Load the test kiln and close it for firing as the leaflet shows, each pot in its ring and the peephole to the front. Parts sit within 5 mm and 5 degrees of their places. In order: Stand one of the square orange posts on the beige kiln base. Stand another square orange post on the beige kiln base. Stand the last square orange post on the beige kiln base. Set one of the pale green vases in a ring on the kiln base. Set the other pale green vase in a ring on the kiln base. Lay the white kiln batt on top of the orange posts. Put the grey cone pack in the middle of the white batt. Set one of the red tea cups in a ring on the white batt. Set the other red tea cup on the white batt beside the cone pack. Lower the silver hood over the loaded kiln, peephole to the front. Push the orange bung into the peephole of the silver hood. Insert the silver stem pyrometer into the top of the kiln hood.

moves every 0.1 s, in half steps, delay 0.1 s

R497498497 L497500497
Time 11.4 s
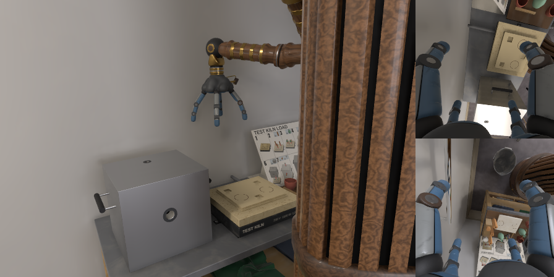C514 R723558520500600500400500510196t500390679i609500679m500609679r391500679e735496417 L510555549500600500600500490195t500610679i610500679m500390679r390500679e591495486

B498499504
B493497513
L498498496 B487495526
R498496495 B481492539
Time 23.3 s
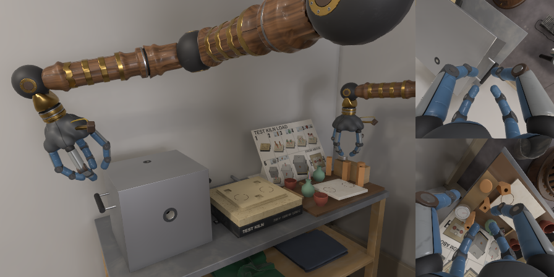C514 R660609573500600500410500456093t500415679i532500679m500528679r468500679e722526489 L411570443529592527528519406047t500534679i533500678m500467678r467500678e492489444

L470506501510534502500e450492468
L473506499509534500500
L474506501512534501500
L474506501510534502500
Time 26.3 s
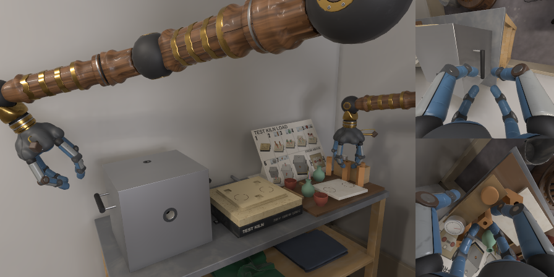C514 R662624572500600500415500447093t500415679i532500679m500528679r468500679e719532487 L396574444540589522480532407047t500534679i534500678m500466678r466500678e471493425

hold
Ri494500500r506500500
hold
Ri494500500r506500500
Ri494500500r506500500
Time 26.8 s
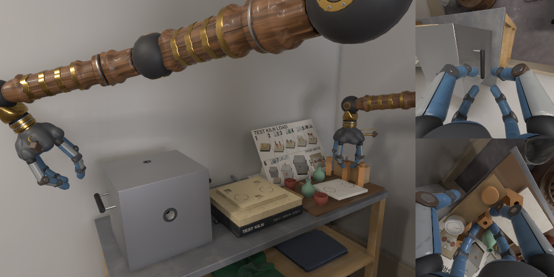C514 R662624572500600500415500448093t500415679i527500679m500528679r473500679e719532487 L396574444540589522480532407047t500534679i534500678m500466678r466500678e471493425

Ri494500500r506500500
Ri493500499r507500499
Ri492500498r508500498
Ri491500497r509500497
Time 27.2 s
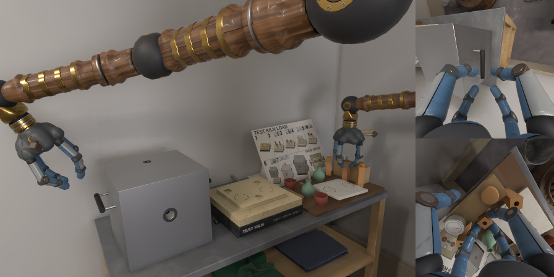C514 R662624572500600500415500448093t500415679i521500679m500528679r479500679e719532487 L396574444540589522480532407047t500534679i534500678m500466678r466500678e471493425

Ri490500497r509500497
Ri490500496r510500496
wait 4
R502500499
hold
hold
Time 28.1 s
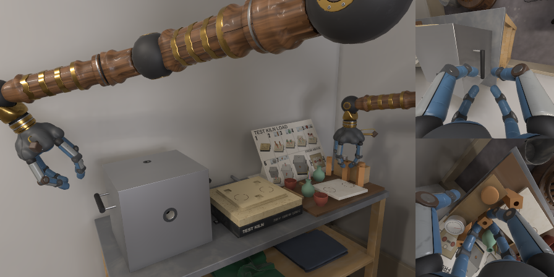C514 R662624572500600500415500448093t500415679i520500680m500528679r480500680e719532487 L396574444540589522480532407047t500534679i534500678m500466678r466500678e471493425

hold
R499484498
R498464496
R490438493
R476422487e507468515
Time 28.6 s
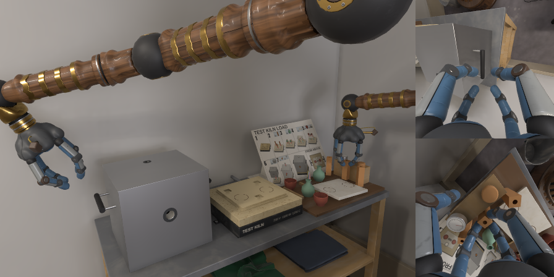C514 R662619572500600500415500448093t500415679i520500680m500528679r480500680e721530487 L396574445540589522480532407047t500534679i534500678m500466678r466500678e471493425

R451424478501500502500e499472518
R427438469500500504500e488488517
R411460463501502506500e475502518
R406478461501502506500e469510518
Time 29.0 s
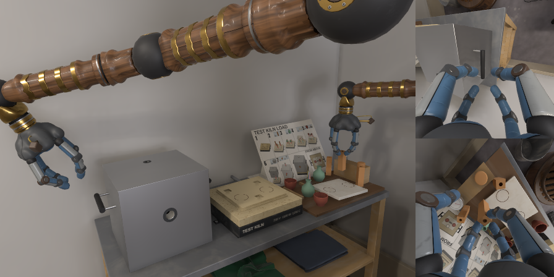C514 R649604567498600501415499448093t500415679i520500680m500528679r480500680e720526489 L396574444540589522480532407047t500534679i534500678m500466678r466500678e471493425

R403488460501500506500e463514519
R402492459501500506500e458518519 L501498497
R404492458501500506500e454518521
R404492458501500506500e453516521
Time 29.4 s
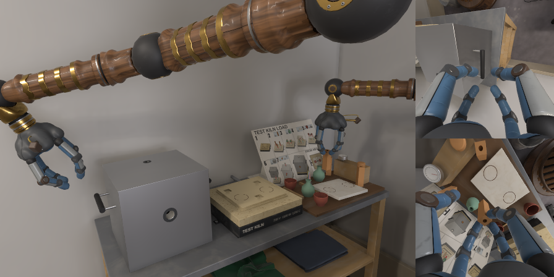C514 R630602560495600502414496449093t500415679i520500680m500528679r480500680e715529492 L396574445540589522480532407047t500534679i534500678m500466678r466500678e471493425

R405492460501502506500e449516523
R403494460501502506500e446516522
R402492459501500506500e444516521
R402492459502500505500e442512522
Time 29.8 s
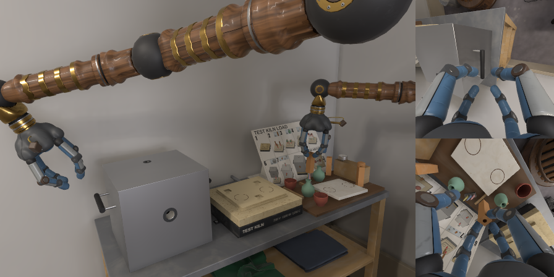C514 R609601551491600503414493449093t500415679i520500680m500528679r480500680e706532496 L396574444540589522480532407047t500534679i534500678m500466678r466500678e471493425

R404494458502500505500
R405492460501500506500
R405492460501500506500
R405492460502502505500
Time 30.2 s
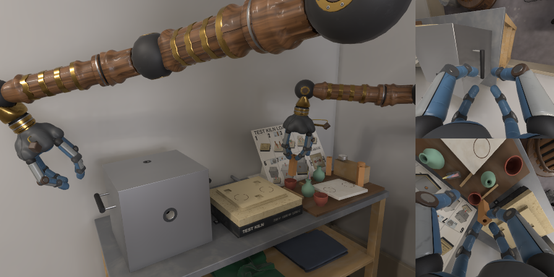C514 R587600543487599503414491450093t500415679i520500680m500528679r480500680e693535500 L395574444540589522480532407047t500534679i534500678m500466678r466500678e471493425

R405494460503502507500e430506516
R405494460501500508500e430504516
R405492460501500506500e425504514
R405492460502500505500e422504511
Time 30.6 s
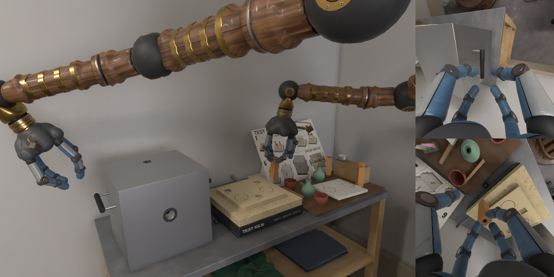C514 R565599534483598505414488450093t500415679i520500680m500528679r480500680e678537503 L395574444540589522480532407047t500534679i534500678m500466678r466500678e471493425

R405492460503502507500e423502509
R407492459501502508500
R408492461503500507500
R408494461502500505500
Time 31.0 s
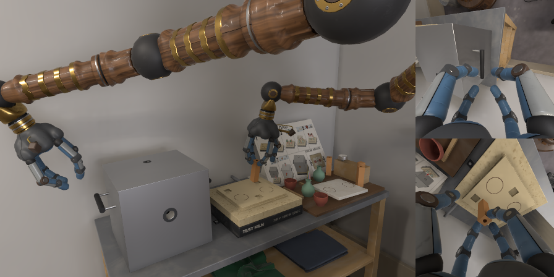C514 R541597524479598506414485451093t500415679i520500680m500528679r480500680e657537505 L395574444540589522480532407047t500534679i534500678m500466678r466500678e471493426

R409502460501502506500
R415508464501502508500e427500494
R443520475502500505500
R475528487
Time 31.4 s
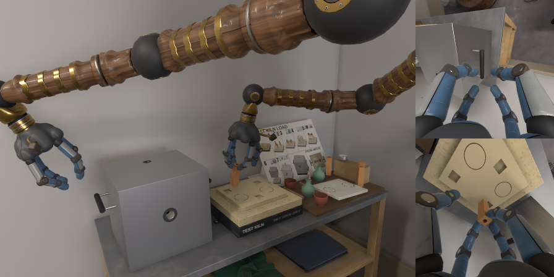C514 R521599516476597507414482451093t500415679i520500680m500528679r480500680e642537504 L395575444540589523480532407047t500534679i534500678m500466678r466500678e471493426

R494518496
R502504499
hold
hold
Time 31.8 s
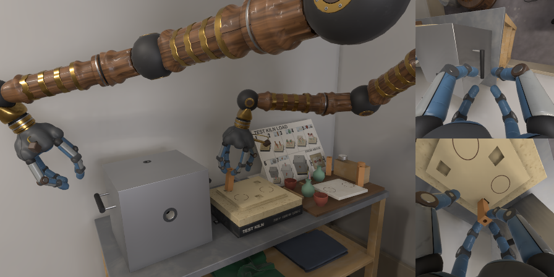C514 R519602516475597507415482451093t500415679i520500680m500528679r480500680e641538503 L395574444540589522480532407047t500534679i534500678m500466678r466500678e471493426

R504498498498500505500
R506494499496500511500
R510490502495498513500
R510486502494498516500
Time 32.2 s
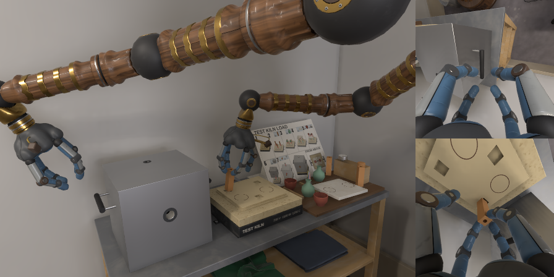C514 R519602515471595506416477451093t500415679i520500680m500528679r480500680e645541502 L395575444540589522481532407047t500534679i534500678m500466678r466500678e471493426

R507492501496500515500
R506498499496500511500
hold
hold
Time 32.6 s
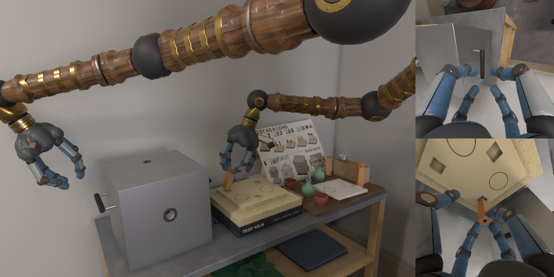C514 R520601516463593502418468452093t500415679i520500680m500528679r480500680e650544501 L395574444540589522480532407047t500534679i534500678m500466678r466500678e471493426

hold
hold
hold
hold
